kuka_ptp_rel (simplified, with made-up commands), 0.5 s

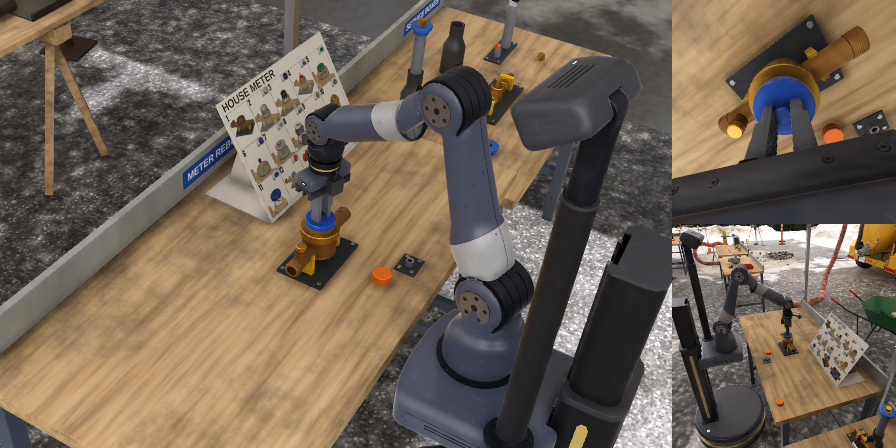R joints 14 29 90 0 61 3, 480 -105 131, 1 0 -100, -30 -95 0, 16. Torso joints 505. Base. Camera -198 1167 1314, 34 -68 -64, -87 -49 6

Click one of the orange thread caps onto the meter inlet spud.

PTP_REL {A1 0.01, A2 -0.01, A3 0.11, A4 0.05, A5 -0.17, A6 -0.57}
GRIP(28.4)
